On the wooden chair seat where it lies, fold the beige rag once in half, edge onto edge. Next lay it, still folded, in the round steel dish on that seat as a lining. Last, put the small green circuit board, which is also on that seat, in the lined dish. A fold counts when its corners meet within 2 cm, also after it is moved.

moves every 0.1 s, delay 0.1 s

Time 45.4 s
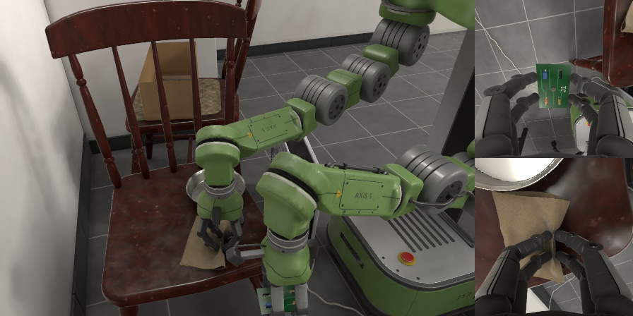C537 R490664393500600500599500487001t518490647i518507647m482508647r482490646e547604445 L517646345500600500488500599046t518530647i518468646m482469646r482531646e582608378

R501503502i500494499m500494499r500505500
Rm500493499r500506500
R502503502500500500500t500507497i500490495m500489495r500509496
Rt500519491i500474484m500472483r500526485
R502504502t500530482i500460469m500458468r500540471
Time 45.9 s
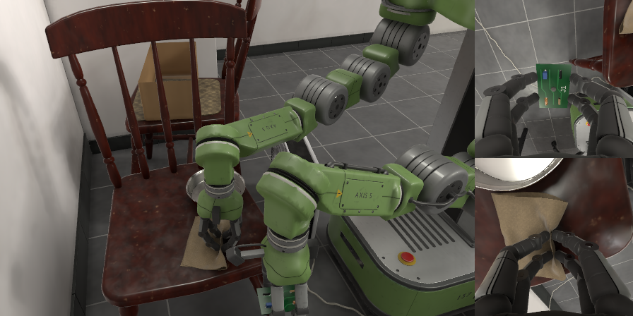C537 R490664393500600499599500486000t518488647i518504648m482507649r482491648e547604445 L517646345500600500488500599046t518530647i518468646m482469646r482531646e582608379

Rt500533479i500456463m500455463r500544466
Rm500455464
Ri500456464
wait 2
R497494502499500501500
R492488504499499502500
R486477505498499503500 Lt500495499i500509498m500509498r500493499
R482469506497499505500
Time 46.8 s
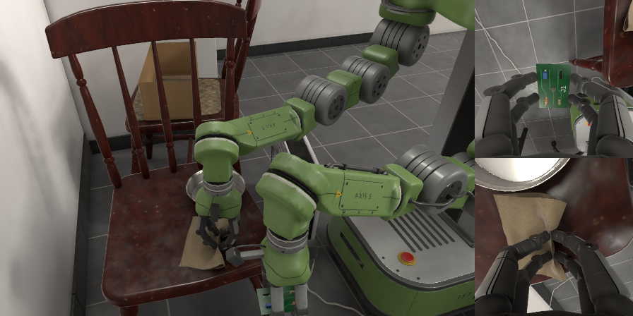C537 R488662393498600498599501487000t518489647i518504647m482507648r482491647e546604446 L517646345500600500488500599046t518530647i518468646m482469646r482531646e582608378

R480464505496498506500
R480465505496498506500
R478464507495498506500t500532480
R477466511496498506500
R476473521498498504500
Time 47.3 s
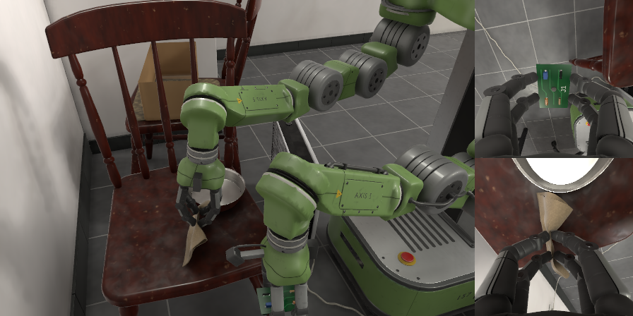C537 R477645395489599491599510490000t518488647i518504647m482507648r482491647e543596448 L517646345500600500488500599046t518530647i518469646m482469646r482531646e582608379

R476480531500497502500
R477490539501496501500
R478496544502496500500
R479500547503496499500
R480500546504496499500
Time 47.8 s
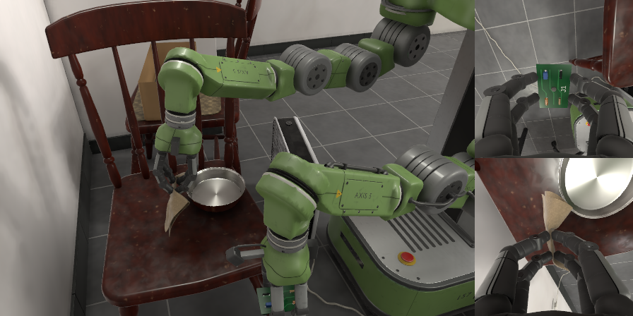C537 R464636411486599490599513496000t518488647i518504647m482507648r482491647e537590457 L517646345500600500488500599046t518531647i518469646m482469646r482531646e582608379

R483503542503496499500e488497518
R487508536503497499500e490501515
R494513522502498499500e494504509
R501513509502500499500e497506502
R504509502501500499500
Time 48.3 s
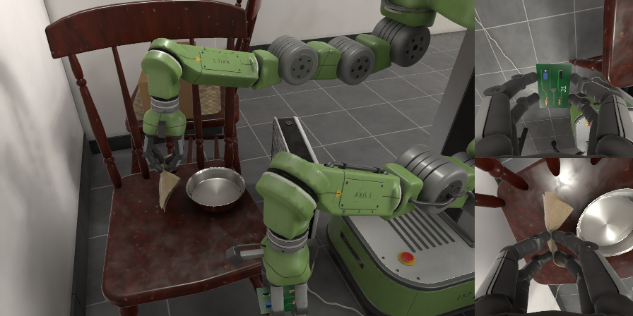C537 R455639430489599495599511502000t518488647i518504647m482507648r482491647e531589466 L517646345500600500488500599046t518531647i518469646m482469646r482531646e582608379

R503503500
R502500500500500500500
hold
R502499501
hold
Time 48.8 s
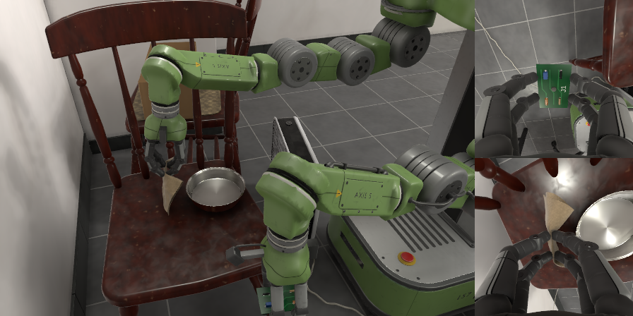C537 R455642430490599496599510502000t518488647i518504647m482507648r482491647e531590465 L517646345500600500488500599046t518531647i518469646m482469646r482531646e582608379

hold
hold
hold
hold
R503500501
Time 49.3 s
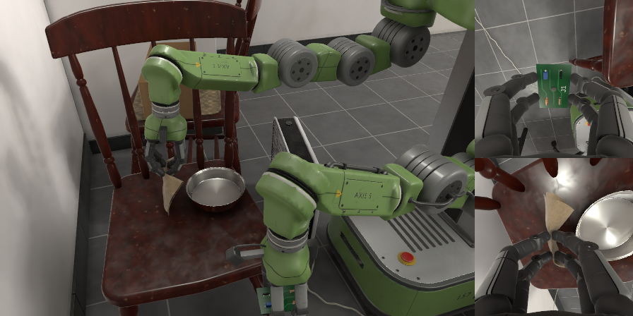C537 R455642431490599496599510502000t518488647i518504647m482507648r482491647e531590465 L517646345500600500488500599046t518531647i518469646m482469646r482531646e582608379

R510503501500500498500
R519507501501500496500
R526510501503500494500
R530512500503500493500
R532512501502500495500
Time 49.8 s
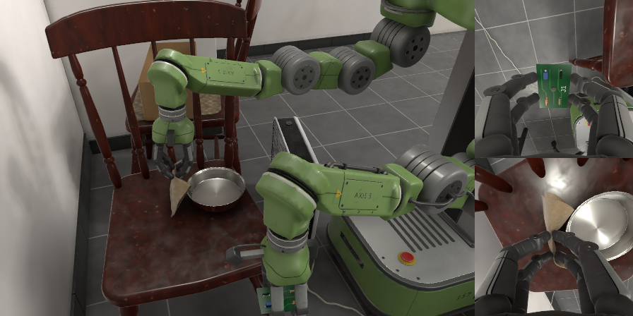C537 R462645431495600498600505502000t518488647i518504647m482507648r482491647e534595465 L517646345500600500488500599046t518531647i518469646m482469646r482531646e582608379

R533512502501500497500
R534512501
R533511501
R533512501
R531512501
